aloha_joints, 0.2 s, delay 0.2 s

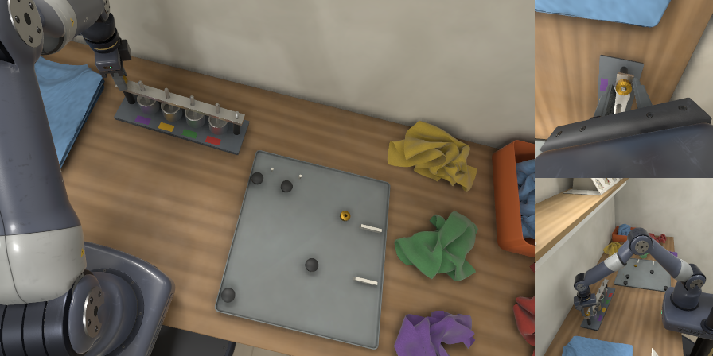R joints -22 57 65 0 58 -97, 577 215 113, 0 0 -100, 88 48 0, 33. Torso joints 581. Base. Camera 140 -228 812, 39 1 -92, 28 -95 11
[-0.391, 0.992, 1.133, 0.006, 1.017, -1.687, 0.30, 0.581, 0.000, 0.000, 0.000]

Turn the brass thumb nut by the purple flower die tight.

[-0.393, 0.990, 1.137, 0.002, 1.012, -2.617, 0.30, 0.581, 0.000, 0.000, 0.000]
